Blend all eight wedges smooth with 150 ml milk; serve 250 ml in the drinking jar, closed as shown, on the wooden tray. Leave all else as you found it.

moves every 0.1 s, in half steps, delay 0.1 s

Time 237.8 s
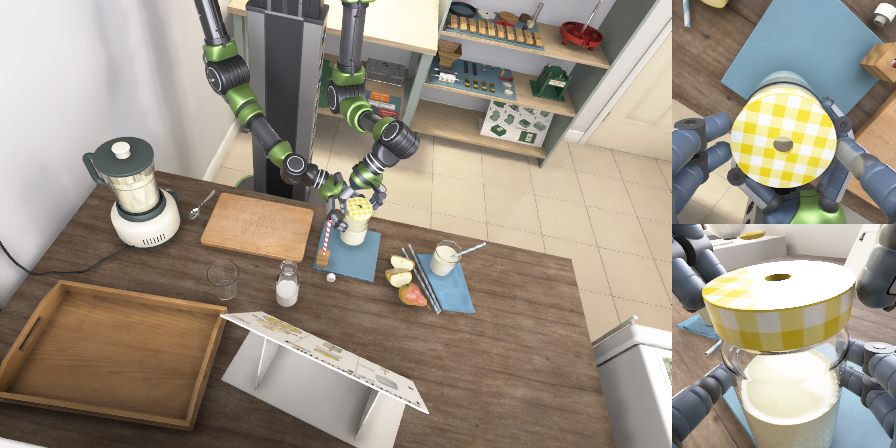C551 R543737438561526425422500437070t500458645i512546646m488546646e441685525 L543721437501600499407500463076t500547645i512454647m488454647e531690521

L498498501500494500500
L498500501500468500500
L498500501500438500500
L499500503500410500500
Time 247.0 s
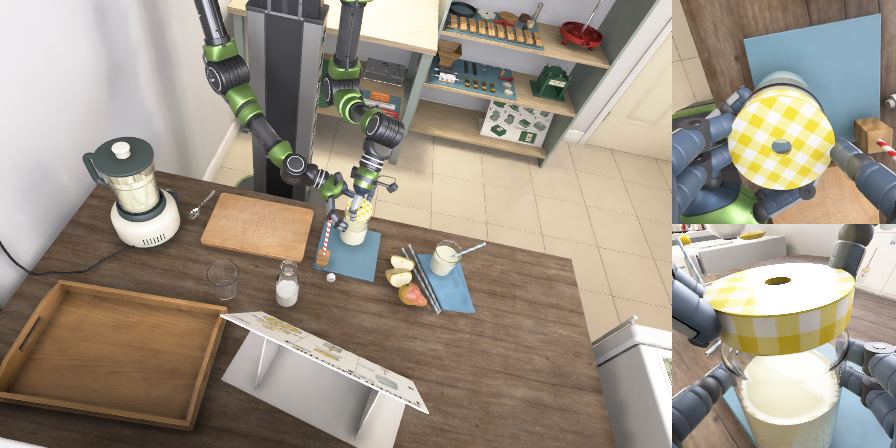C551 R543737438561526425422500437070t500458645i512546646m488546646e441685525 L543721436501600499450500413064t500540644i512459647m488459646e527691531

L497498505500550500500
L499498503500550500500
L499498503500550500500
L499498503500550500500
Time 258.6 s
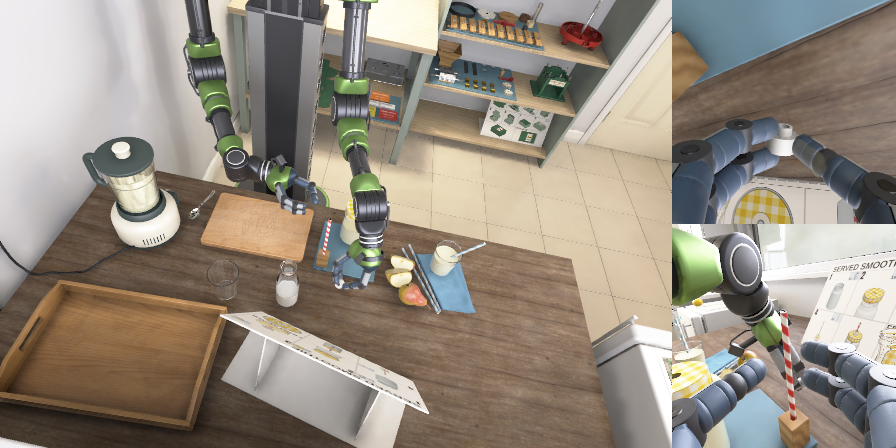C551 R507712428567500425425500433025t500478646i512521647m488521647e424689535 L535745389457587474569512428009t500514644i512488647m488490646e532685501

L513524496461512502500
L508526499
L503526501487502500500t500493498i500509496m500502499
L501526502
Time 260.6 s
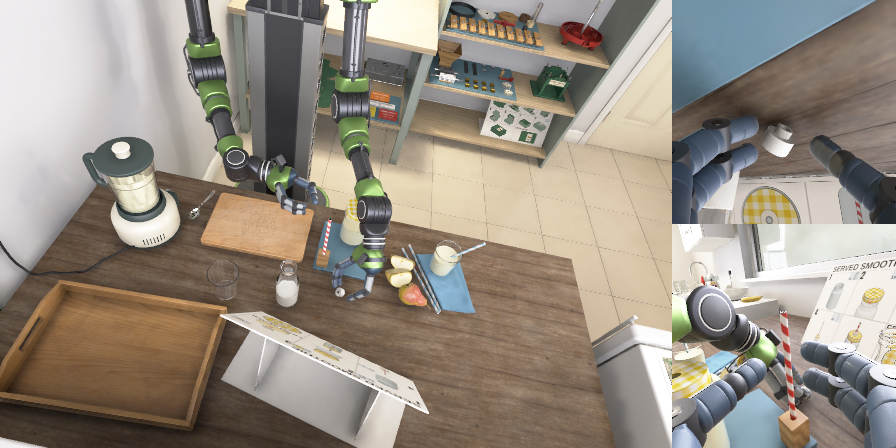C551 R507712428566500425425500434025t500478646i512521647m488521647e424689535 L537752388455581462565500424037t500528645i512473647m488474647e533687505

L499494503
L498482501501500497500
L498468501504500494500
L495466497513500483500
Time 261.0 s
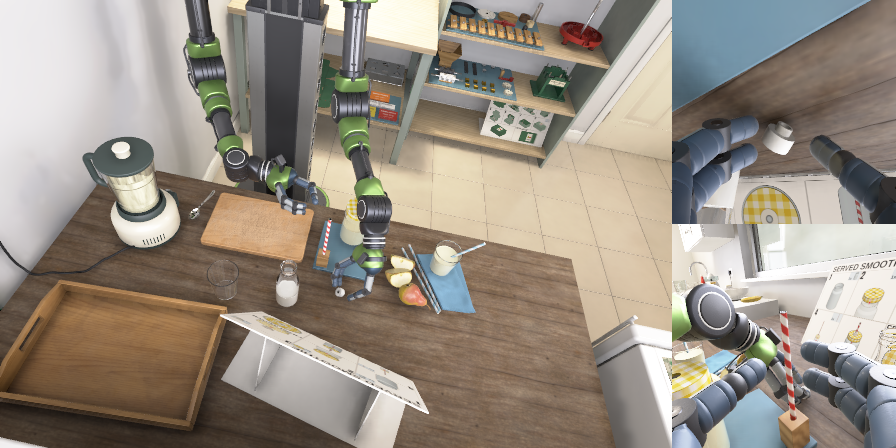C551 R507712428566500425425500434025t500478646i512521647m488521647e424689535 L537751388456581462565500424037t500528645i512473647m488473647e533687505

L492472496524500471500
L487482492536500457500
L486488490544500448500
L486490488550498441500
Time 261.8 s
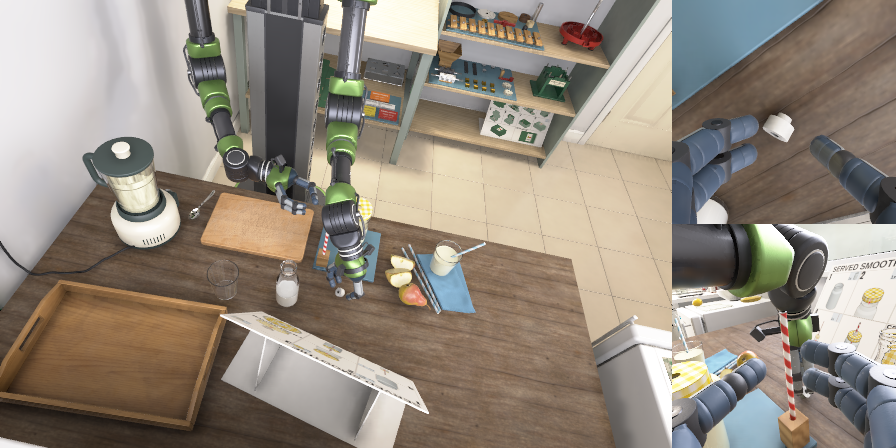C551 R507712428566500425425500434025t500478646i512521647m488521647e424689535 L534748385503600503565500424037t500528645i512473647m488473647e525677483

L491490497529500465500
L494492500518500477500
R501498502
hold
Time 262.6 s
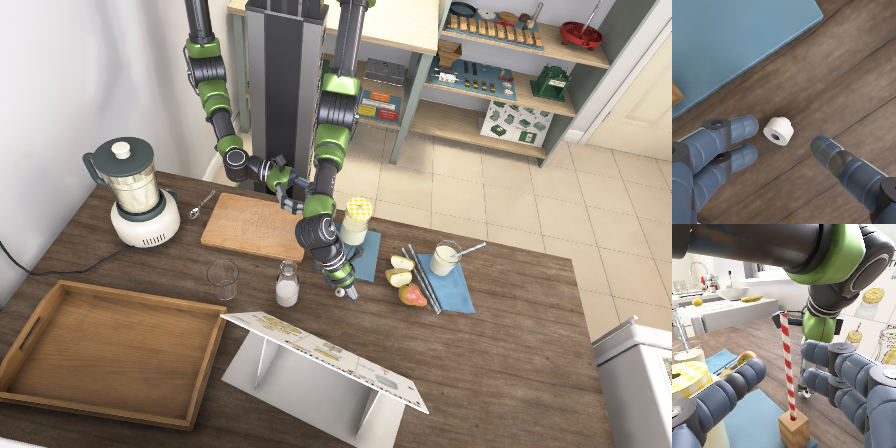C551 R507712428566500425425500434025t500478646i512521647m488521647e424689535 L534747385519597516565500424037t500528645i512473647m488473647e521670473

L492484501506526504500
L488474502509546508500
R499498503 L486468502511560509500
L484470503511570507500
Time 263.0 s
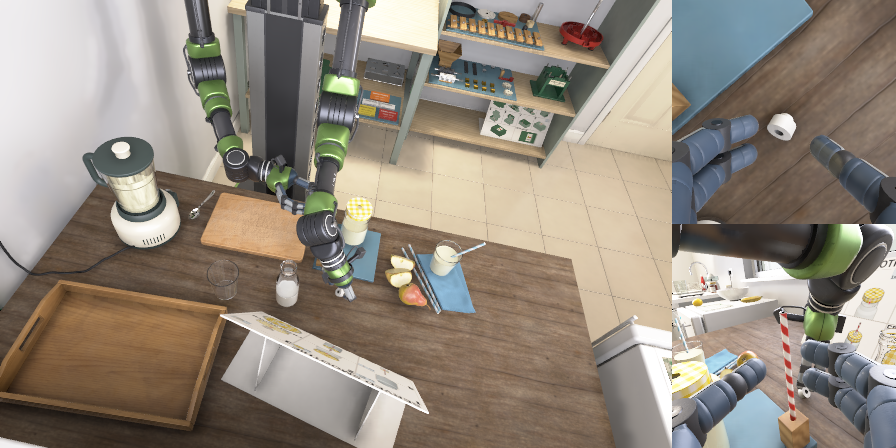C551 R507712428566500425425500434025t500478646i512521647m488521647e424689535 L532744385519597516550505413037t500528645i512473647m488473647e522673476

L486482502508574506500
L495508504505560503500
L502536506503542501500
L509548508
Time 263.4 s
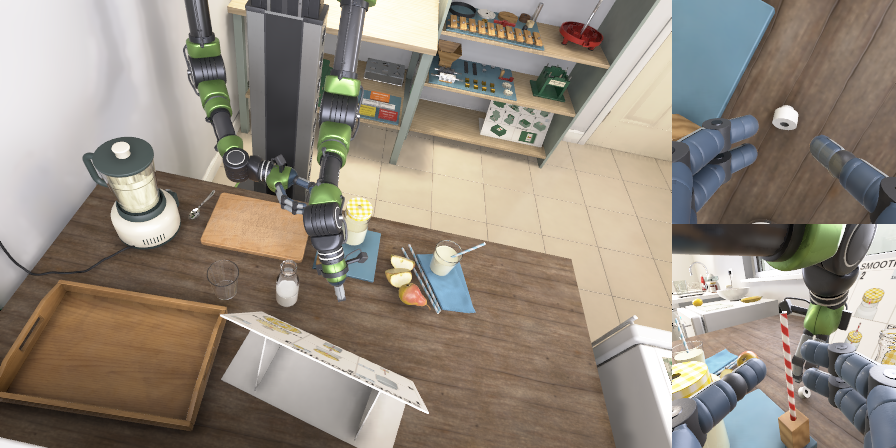C551 R507712428567500425425500433025t500478646i512521647m488521647e424689535 L531744385522597513518510402037t500528645i512473647m488473647e523676480

L509550510500510500500
L509542508
L507536508t500496500i500505500m500504500
L506524504t500495500m500505500
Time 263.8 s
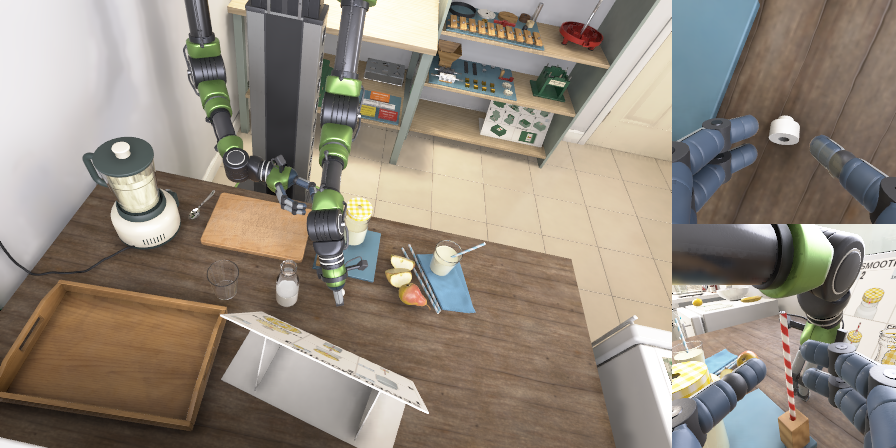C551 R507712428566500425425500434025t500478646i512521647m488521647e424689535 L532751386522597513513510401036t500527645i512474647m488474647e524676481

Li500505500m500505500
Lt500495500i500505500m500505500
Lt500495500i500505500m500505500
Lt500495500i500505500m500505500
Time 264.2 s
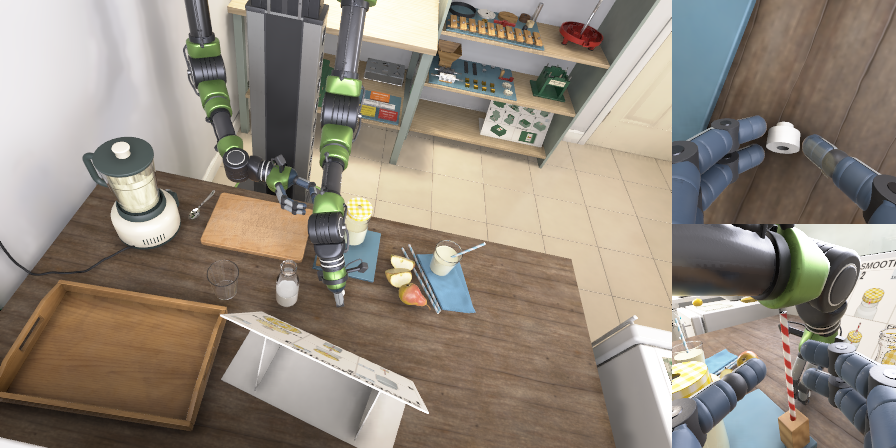C551 R507712428566500425425500434025t500478646i512521647m488521647e424689535 L533753386522597513513510401025t500521645i512480647m488479647e524676480

Lt500495500i500505500m500505500
Lt500495500i500505500m500505500
Lt500501500i500501500m500505500
Lt500497499i500503499m500503499
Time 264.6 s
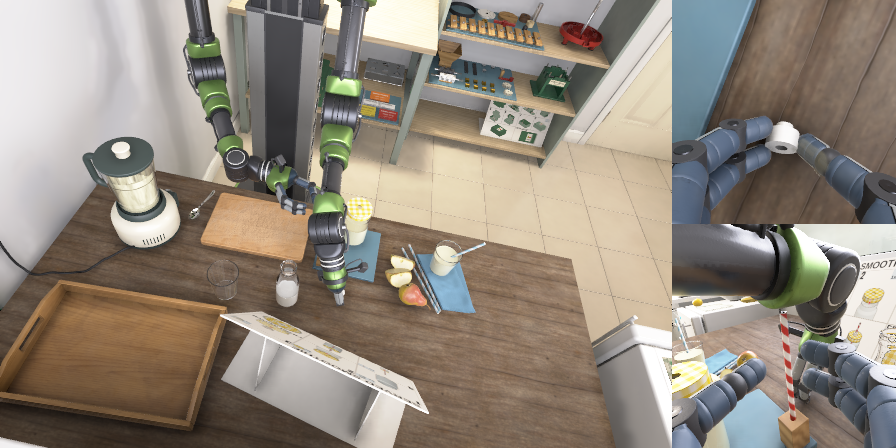C551 R507712428566500425425500434025t500478646i512521647m488521647e424689535 L533753386522597513513510401017t500518646i512483647m488484647e524676480

Lt500492496i500507497m500505497
Lt500488495i500509496m500507496
Lt500491497i500507497m500505498
Li500509497
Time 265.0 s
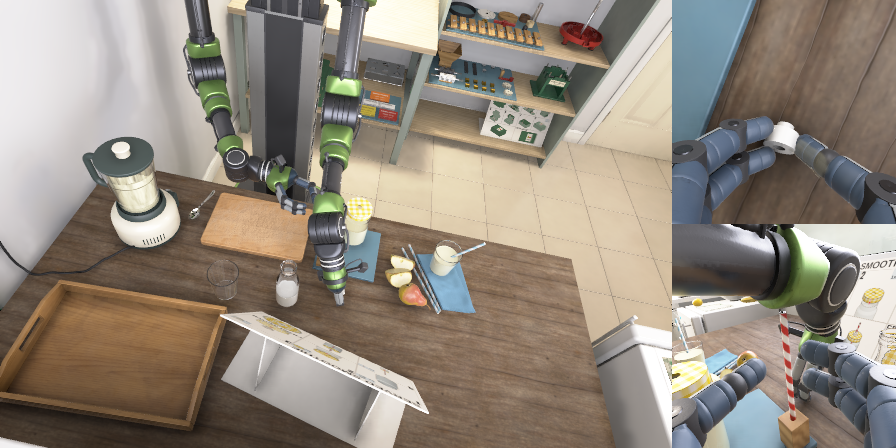C551 R507712428566500425425500434025t500478646i512521647m488521647e424689535 L533753386522597513513510401011t500514644i512483647m488489645e524676480

Li500510496m500500501
Lt500494498i500511496
hold
hold
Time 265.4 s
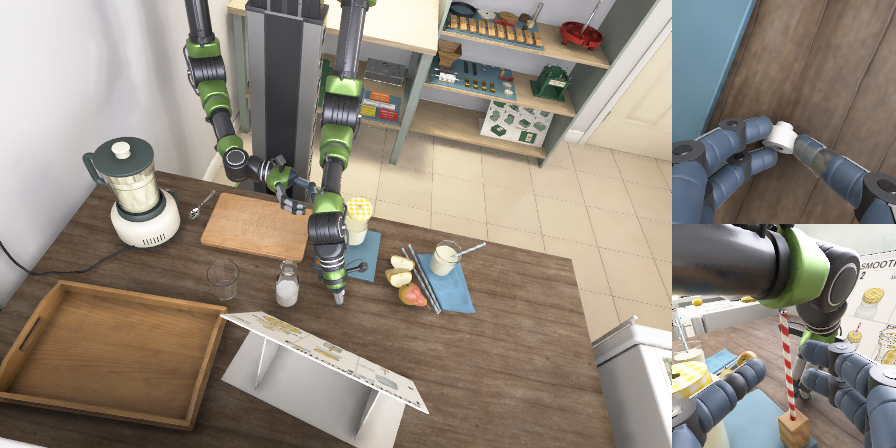C551 R507712428566500425425500434025t500478646i512521647m488521647e424689535 L533753386522597513513510401011t500514644i512483647m488488645e524676480

hold
hold
hold
hold
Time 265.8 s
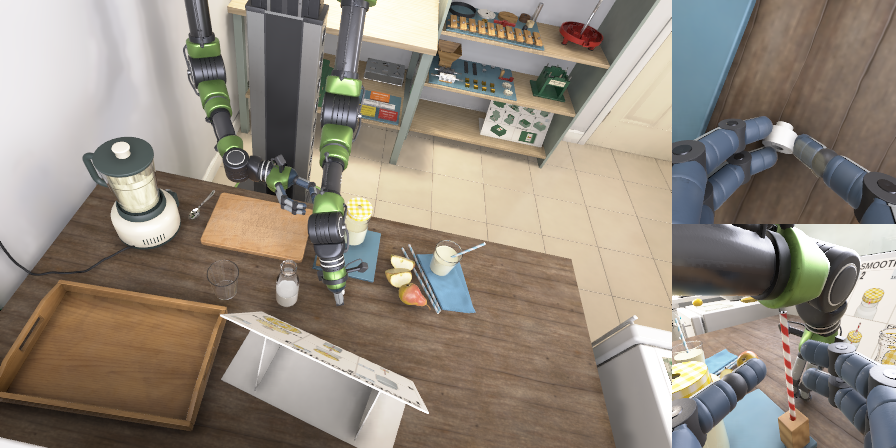C551 R507712428566500425425500434025t500478646i512521647m488521647e424689535 L533753386522597513513510401011t500514644i512483647m488488645e524676480

L504488501499500503500
L510478499496496508500
L515476495490488520500
L518482496483480533500
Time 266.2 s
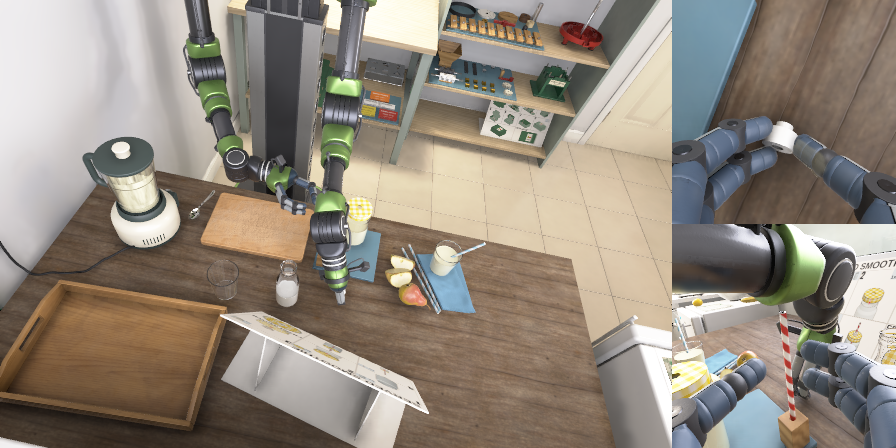C551 R507712428566500425425500434025t500478646i512521647m488521647e424689535 L534751386519598511515509402011t500514644i512483647m488488645e525676482

L518490496478472547500
L519496500473466557500
L520496498468462563500
L521498499468460563500
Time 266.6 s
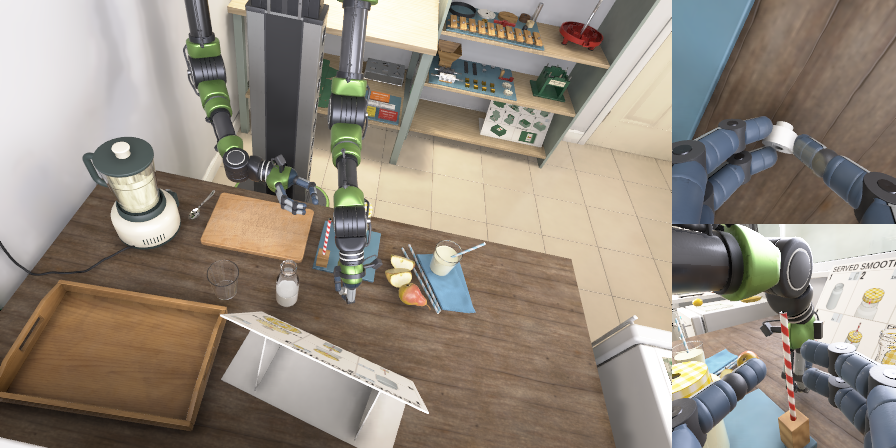C551 R507712428567500425425500433025t500478646i512521647m488521647e424689535 L536750385495600501527503404011t500514644i512483647m488488645e529679486

L521498499469462561500
L517500501474466555500
L513502500478474543500
L508506499483482531500
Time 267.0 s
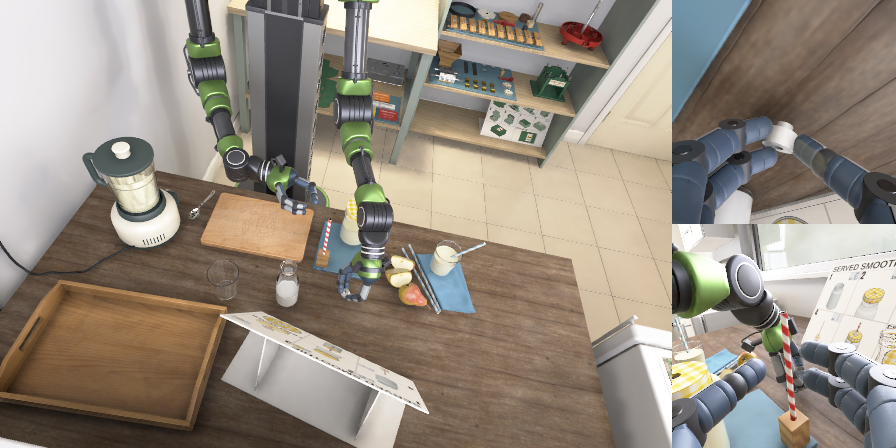C551 R507712428567500425425500433025t500478646i512521647m488521647e424689535 L538750384463591480547500412011t500514644i512483647m488488645e534683494

L504510501489488518500
L503514501495494510500i500512496
hold
Lt500496499i500509497
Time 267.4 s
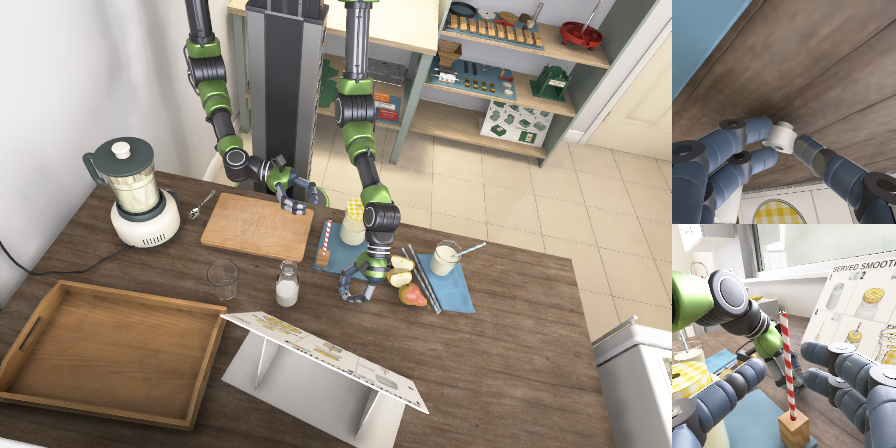C551 R507712428566500425425500434025t500478646i512521647m488521647e424689535 L539752384457587474551500414011t500514644i512484647m488488645e535683495

L499500503t500498500i500503499
Lt500501500i500499500m500499500
Lt500502500i500497500m500497500
Lt500503499i500497500m500496500
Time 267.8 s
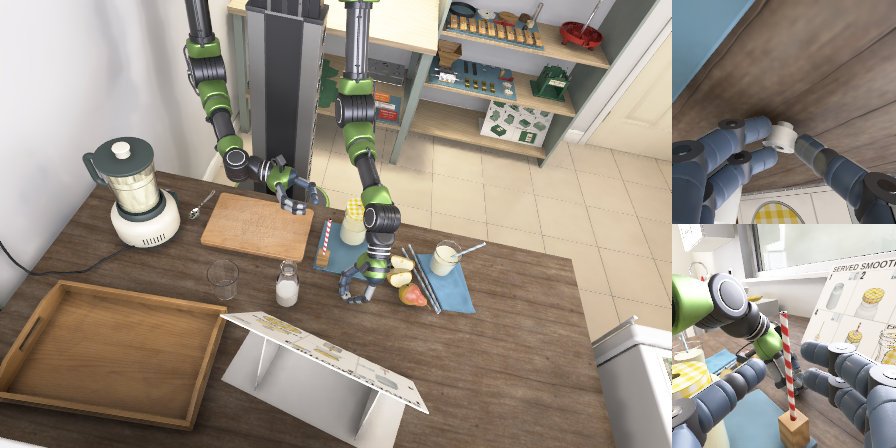C551 R507712428566500425425500434025t500478646i512521647m488521647e424689535 L539753384457586474551500414013t500516645i512482647m488488645e535683495

Lt500504500i500496500m500495500
Lt500510501i500491500m500488501
Lt500509501i500490500m500489501
Li500491500m500491501
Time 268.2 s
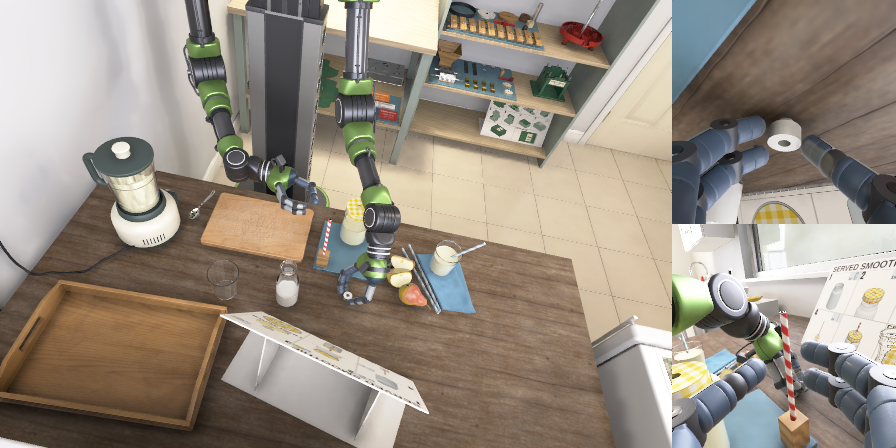C551 R507712428566500425425500434025t500478646i512521647m488521647e424689535 L539753384457586474551500414028t500523645i512476647m488480646e535683495

Lt500503500i500494499
hold
Lt500501500i500501500
Li500503500
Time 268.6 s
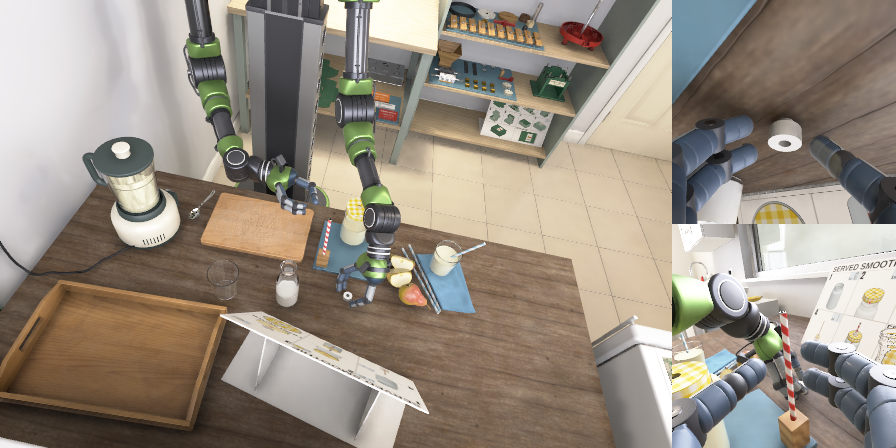C551 R507712428566500425425500434025t500478646i512521647m488521647e424689535 L539753384457586474551500414039t500528645i512470646m488473647e535683495

hold
L499496503i500502500
L498484501
L498472501503500497500
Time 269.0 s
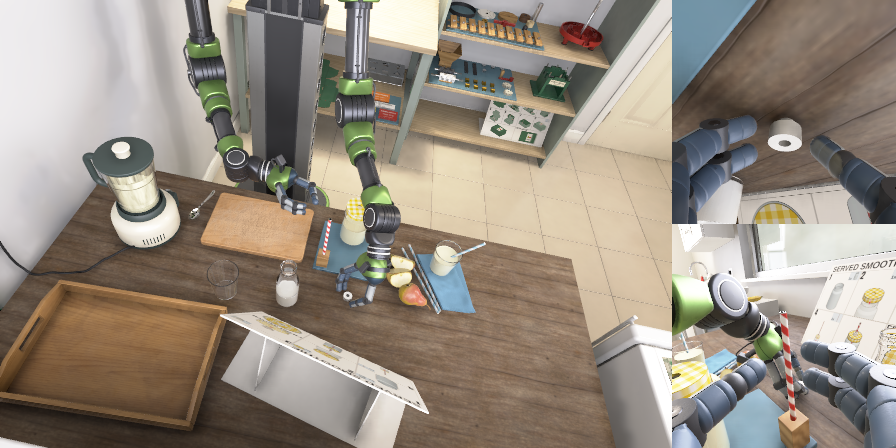C551 R507712428566500425425500434025t500478646i512521647m488521647e424689535 L539752384457586474551500414038t500528645i512472646m488473647e535683495

L497466499509500489500
L496468499518502477500
L495474497528502463500
L492478496536502455500
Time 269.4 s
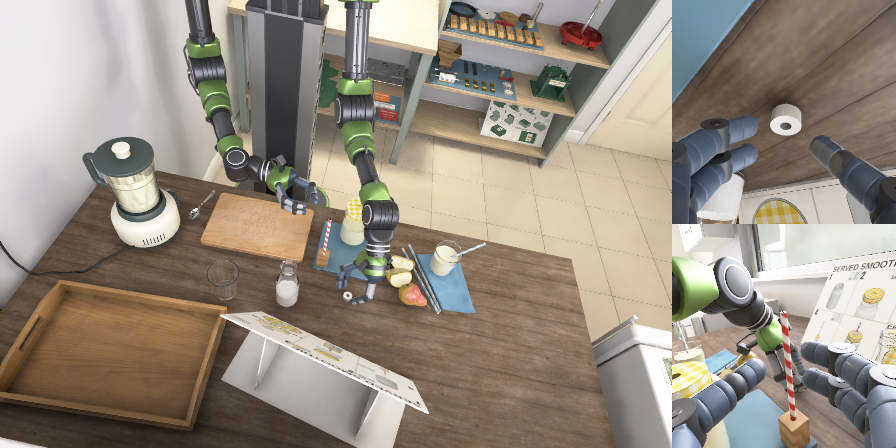C551 R507712428566500425425500434025t500478646i512521647m488521647e424689535 L539748384465592481551502414038t500528645i512473646m488473647e534682493

L492480496537502452500
L494482496536502455500
L495486497530502463500
L496488499522500472500
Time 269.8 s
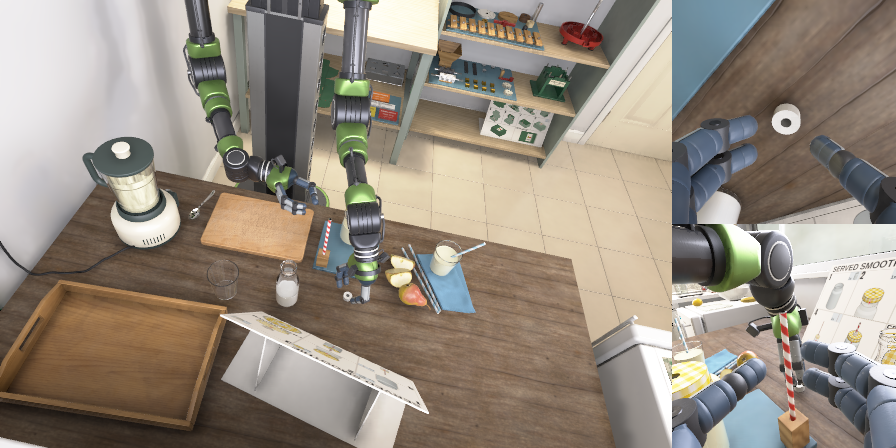C551 R507712427566500425425500434025t500478646i512521647m488521647e424689535 L539746383485599498551506414038t500528645i512473646m488473647e531679487

L496492501513500481500
L498494501507500489500
hold
hold
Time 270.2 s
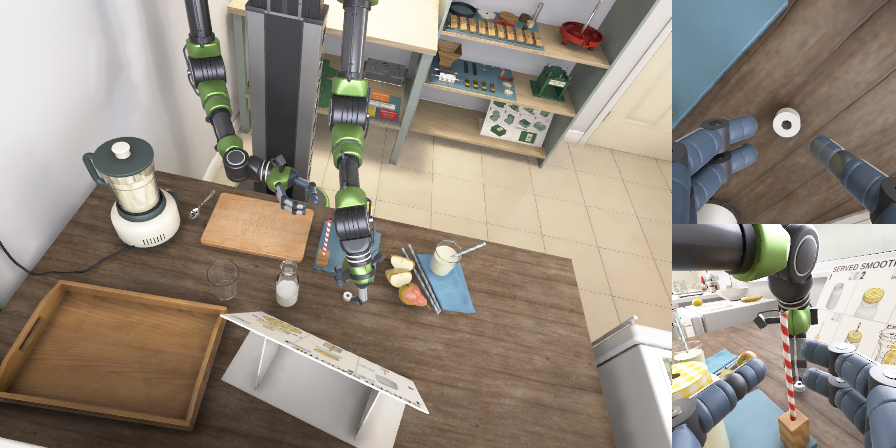C551 R507712428566500425425500434025t500478646i512521647m488521647e424689535 L539745383496600506551507414038t500528645i512473646m488473647e529676481

hold
hold
hold
L501508504
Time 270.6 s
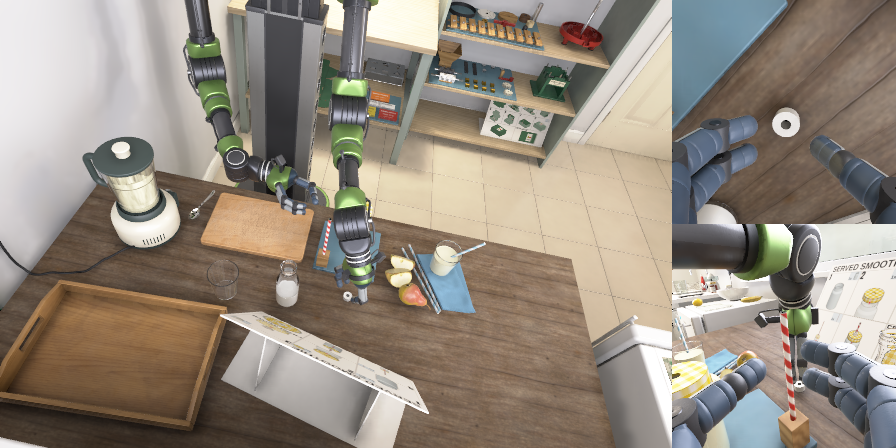C551 R507712428566500425425500434025t500478646i512521647m488521647e424689535 L539745383496600506551508414038t500528645i512473646m488473647e529676480

L504518505
L504528505
L504532505t500496500i500503500m500504500
L501530504t500495500i500504500m500505500
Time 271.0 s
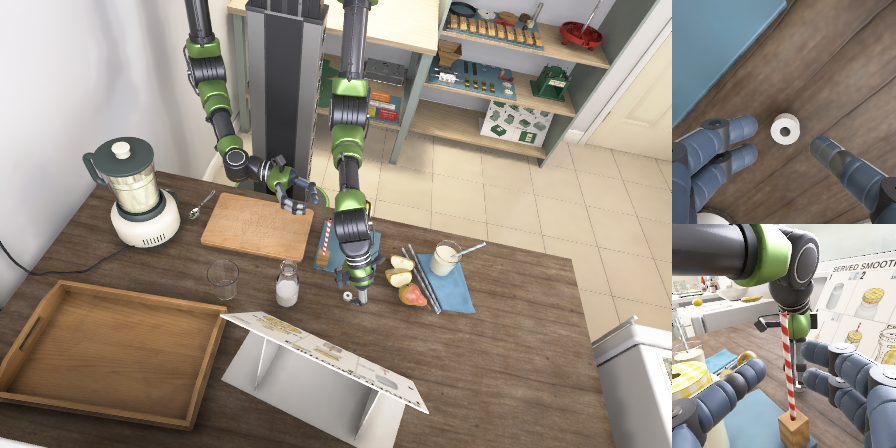C551 R507712428566500425425500434025t500478646i512521647m488521647e424689535 L539749383496600506551508414036t500527645i512473646m488474647e529676480

L499528503i500504500m500505500
L499518503t500495500i500504500m500505500
Lt500496500i500504500m500505500
Lt500496500i500504500m500505500
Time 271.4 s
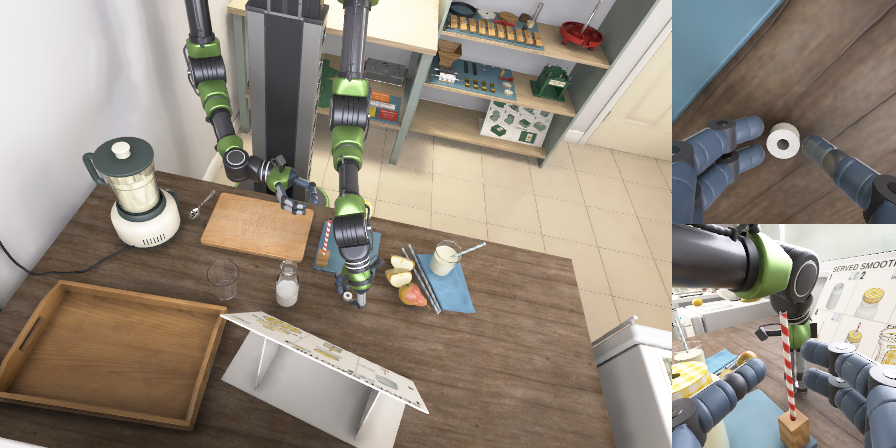C551 R507712428566500425425500434025t500478646i512521647m488521647e424689535 L539753384496600507551508414024t500521645i512478646m488480647e529675479

Lt500495500i500504500m500505500
Li500504500m500505500
Lt500495500i500504500m500505500
Lt500501500i500504500m500505500
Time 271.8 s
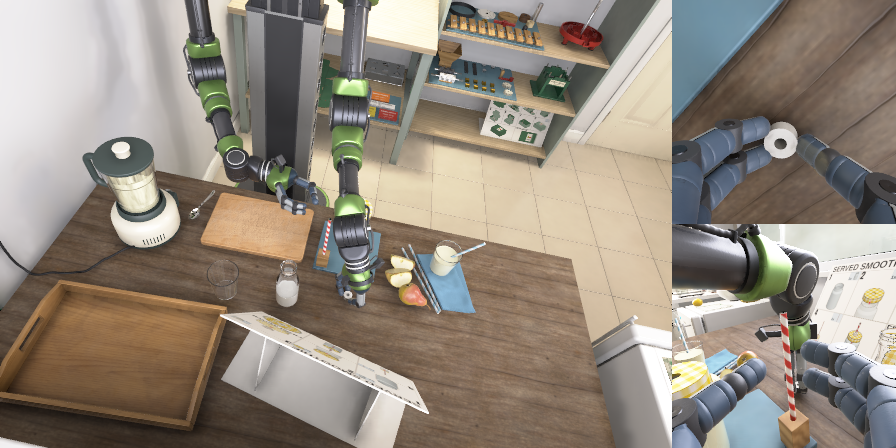C551 R507712428566500425425500434025t500478646i512521647m488521647e424689535 L539753384496600506551508414016t500517646i512482646m488485647e529675479

Lt500496499i500502500m500503499
Lt500488495i500507497m500509496
Lt500480491i500512495m500513494
Lt500480490i500515494m500515493
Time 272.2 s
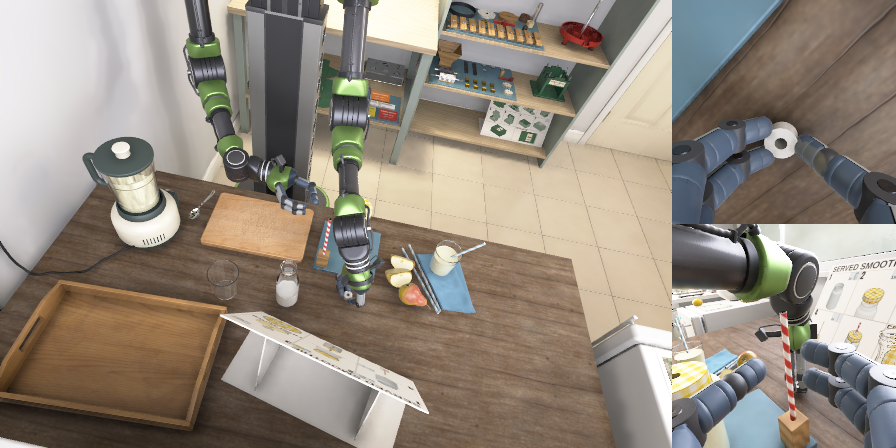C551 R507712428566500425425500434025t500478646i512521647m488521647e424689535 L539753384496600506551508414012t500515645i512483646m488487647e529675479

Lt500481491i500515494m500516493
hold
hold
L498496501
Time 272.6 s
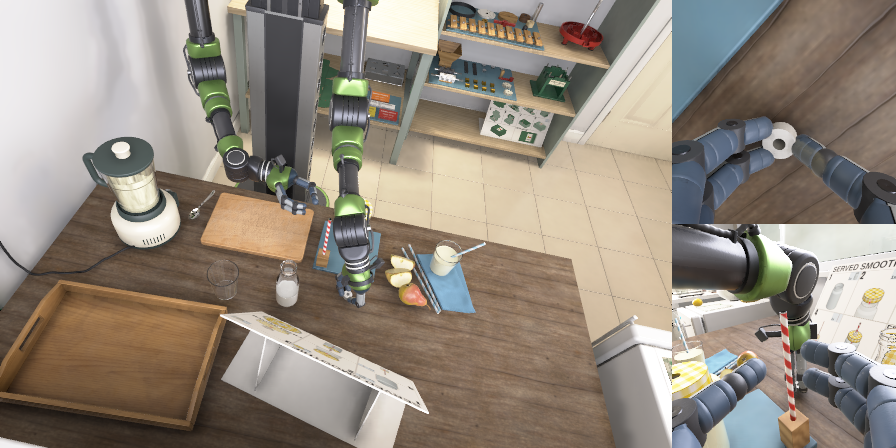C551 R507712428566500425425500434025t500478646i512521647m488521647e424689535 L539753384496600506551508414012t500514644i512483646m488487646e529675479

hold
hold
L499476503t500484494i500514495m500514494
L499454504t500486495i500512496m500513495
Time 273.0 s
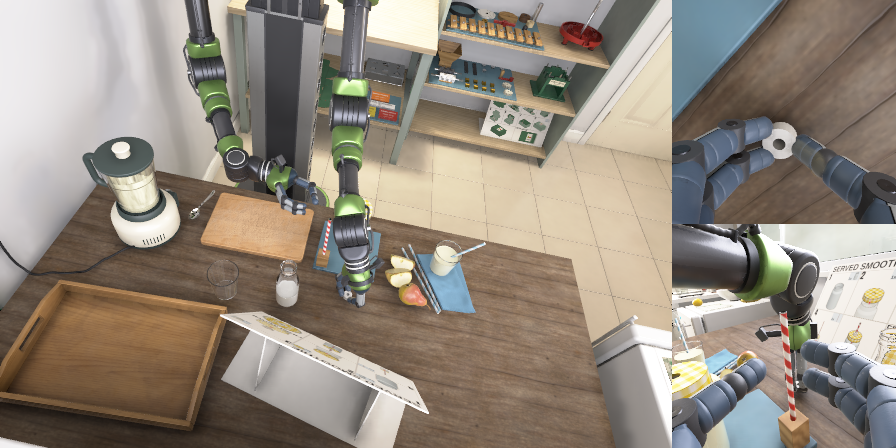C551 R507712428566500425425500434025t500478646i512521647m488521647e424689535 L539752383496600506551508414012t500514644i512484646m488487646e529675479

L501428516t500487495i500511496m500512495
R500498500 L503412535502498499500t500488495i500510496m500511495
R513498487 L505398561502494499500m500510496
R528498470 L508392590504492499500t500489496i500509497
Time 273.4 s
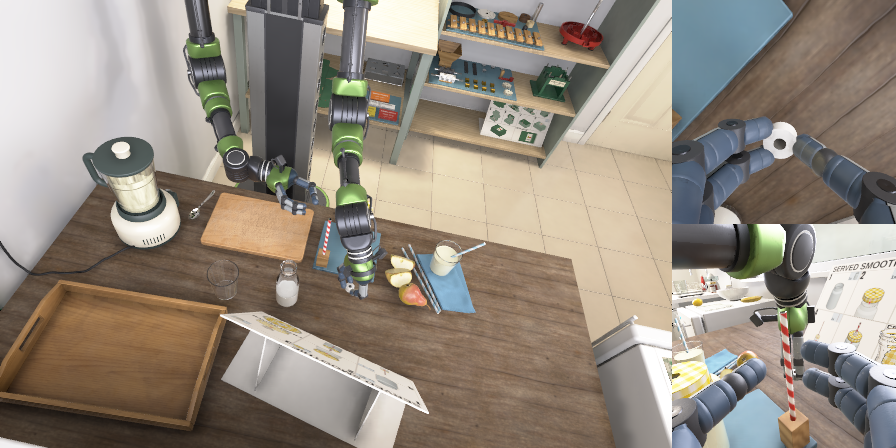C551 R507712427566500425425500434025t500478646i512521647m488521647e424689534 L540740387496600506552507415012t500514645i512484646m488487646e529679485

R541498453 L512392612504490499500
R549498444 L512394627503490501500
R547498445 L513400637503488501500m500509496
R543498450500500500500t500505500i500496500m500496500 L515406640501488502500
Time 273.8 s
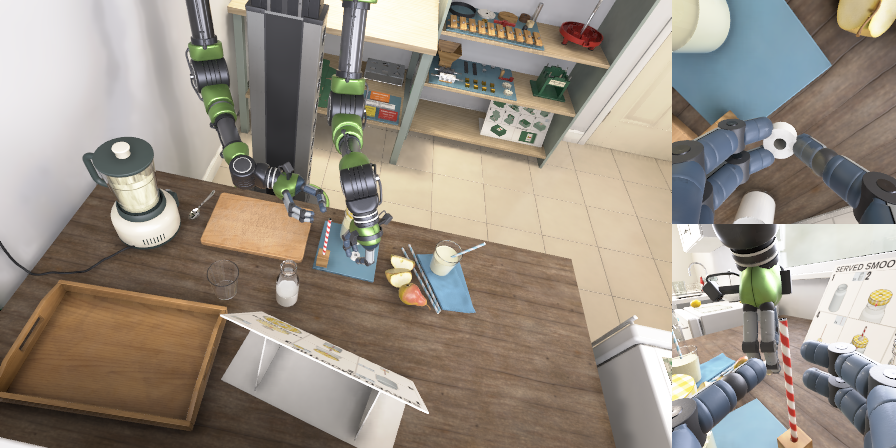C551 R514712419567500425425500433025t500478646i512521647m488521647e429687524 L541724405496600506557508418012t500515645i512483646m488487646e529685500

R535498459i500495500m500495500 L514414645500486500500
R529496467t500505500i500495500m500495500 L513424643498486501500
R520498479t500505500i500495500m500495500 L510444633500486500500
Rt500505500i500495500m500495500 L510468613500488500500
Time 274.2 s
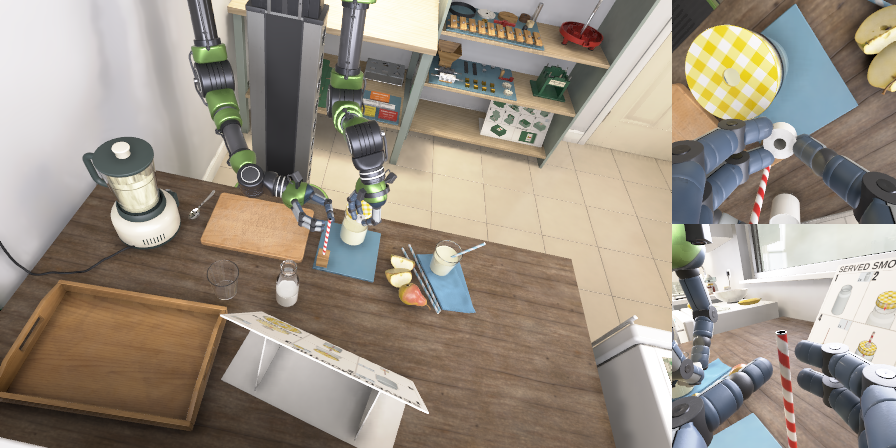C551 R519712413567500425425500433014t500484646i512515647m488515647e433684517 L543712426495600504562507422012t500515645i512483646m488487646e528689517

R503498497t500505500i500495500m500495500 L507498578
Rt500505500i500494500m500495500 L504520543t500490496m500509497
Rt500505500i500494500m500495500 L500524519
Rt500501499i500499499m500499499
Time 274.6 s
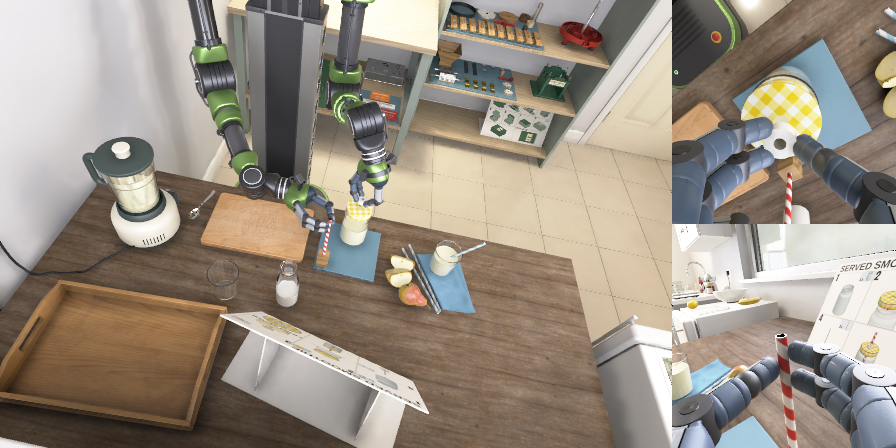C551 R520712413567500425425500433005t500489646i512511647m488511647e434683516 L544712435495600504565507424013t500515645i512483646m488487646e528690524

Rt500505497i500496498m500496498
Rt500510495i500493496m500493496
Rt500513494i500490496m500491496
Rt500512495
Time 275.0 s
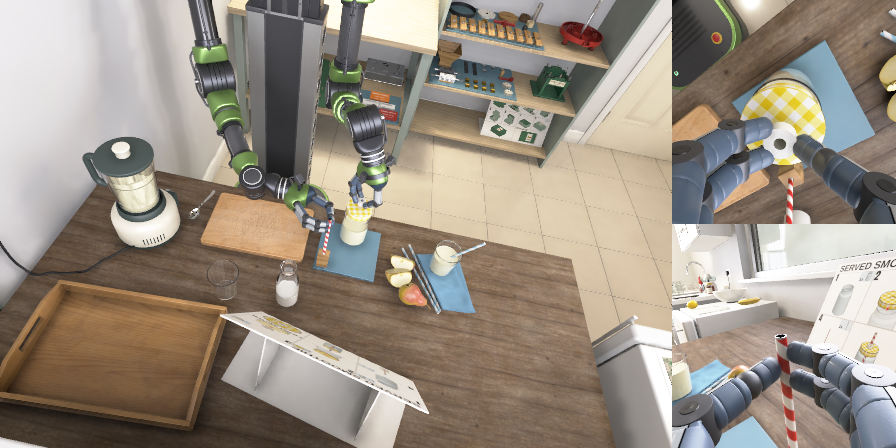C551 R520712412567500425425500433003t500490645i512510647m488510646e434683516 L544714436495600505565507424013t500515645i512483646m488487646e528690526

Rt500511495 L499500503499500503500
L501502502489500512500
L501504504479500526500
L504506505469500535500
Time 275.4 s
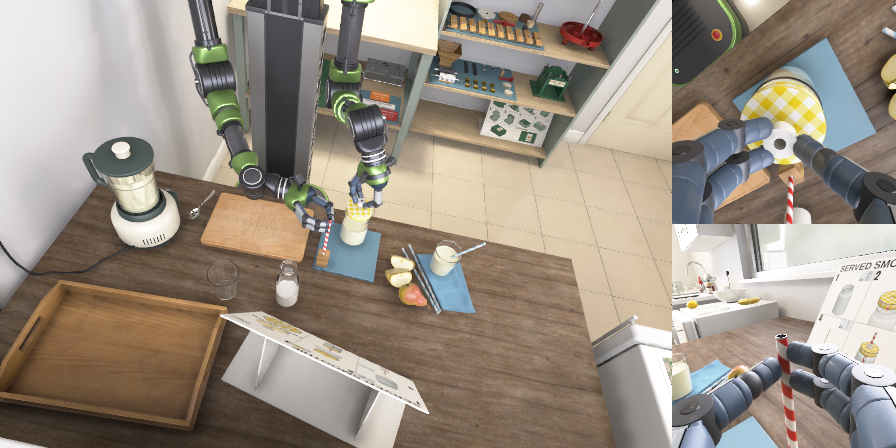C551 R520712412567500425425500433003t500490645i512510647m488510646e434683516 L544714436490599501565507424013t500515645i512483646m488487646e528690528

L505508509466500538500
L504510507471500533500
L504510507478500524500
L504508505486500515500
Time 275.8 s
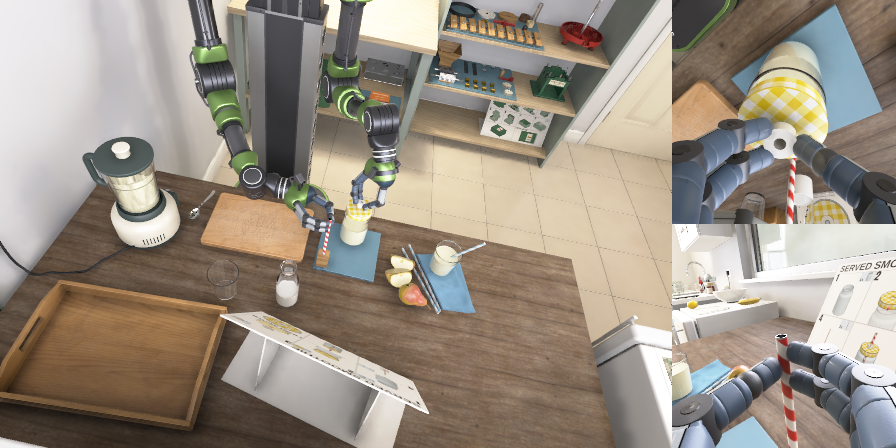C551 R520712413567500425425500433003t500490645i512510647m488510646e434683516 L545716436472595486563507423013t500515645i512483646m488487646e526690536

L504506505
L504502507
L504500507
L504500507501500497500
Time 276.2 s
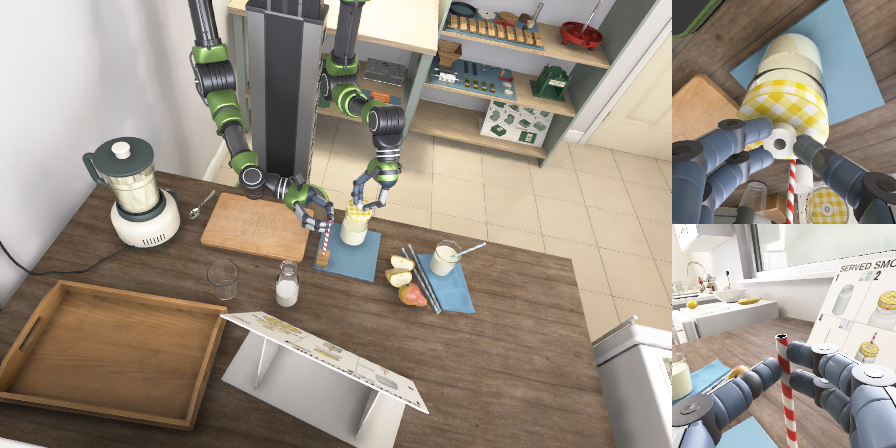C551 R520712412567500425425500433003t500490645i512510647m488510646e434683516 L545717437469593483563507422013t500515645i512483646m488486646e525690538

L502498506506500492500
L498498501515500482500
L492498496522500472500
L489500493529500465500
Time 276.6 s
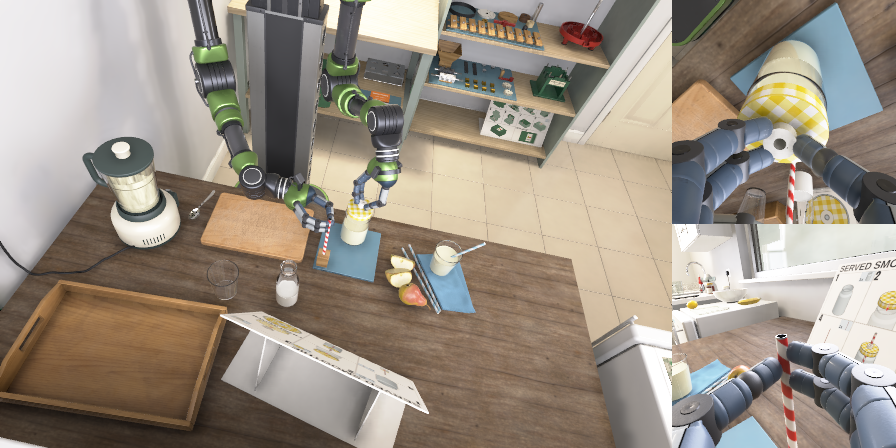C551 R520712412567500425425500433003t500490645i512510647m488510646e434683516 L546717437475596488563507423013t500515645i512483646m488486646e526690535

L487500492530500463500
L487500494526500470500
L490500495518500479500
L493500498511500488500
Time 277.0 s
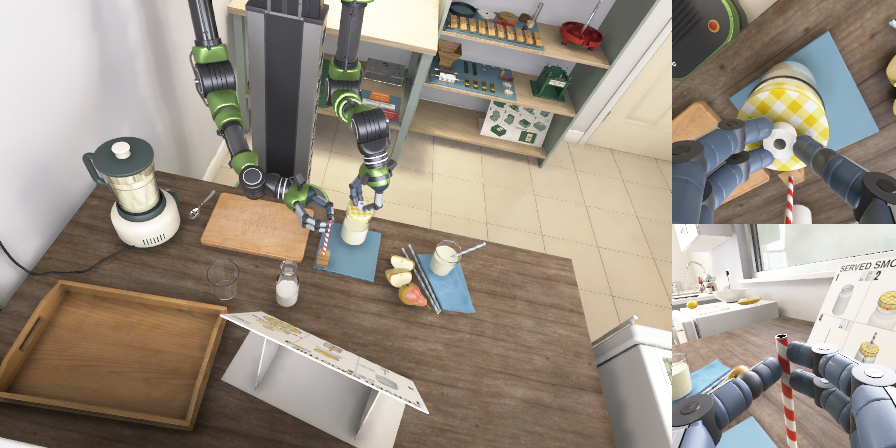C551 R520712412567500425425500433003t500490645i512510647m488510646e434683516 L545717436492600503564507424013t500515645i512483646m488486646e528690528

hold
hold
hold
hold
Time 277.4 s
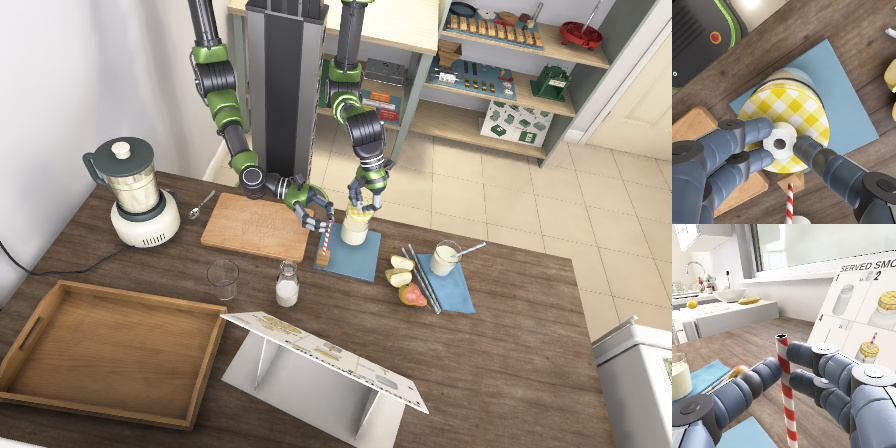C551 R520712412567500425425500433003t500490645i512510647m488510646e434683516 L544717436495600505565507424013t500515645i512483646m488486646e528690527

hold
hold
L497502503
hold
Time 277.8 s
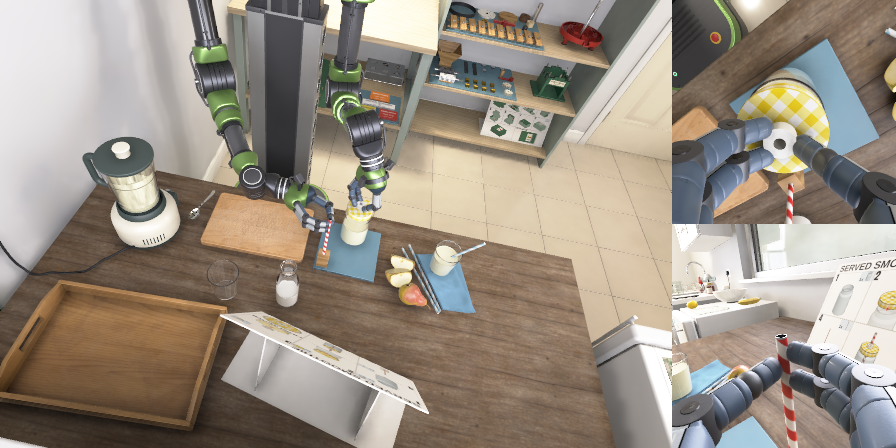C551 R520712412567500425425500433003t500490645i512510647m488510646e434683516 L544717436495600505565507424013t500515645i512483646m488486646e528690527

hold
hold
Lt500493498i500507498m500507498
Lt500498499i500502499m500502499
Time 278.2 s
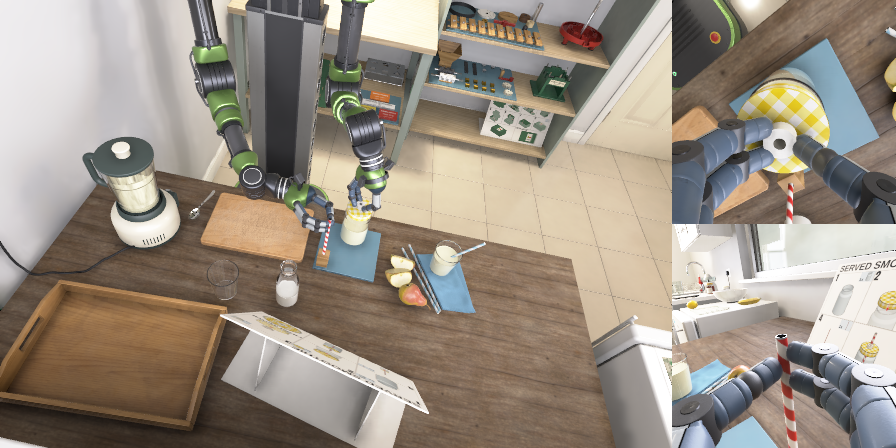C551 R520712412567500425425500433003t500490645i512510647m488510646e434683516 L544717436495600505565507424013t500515645i512483646m488486647e528690527

Lt500501500i500499500m500499500
Lt500502500i500498500m500498500
Lt500504500i500497500m500497500
Lt500505501i500496500m500496500
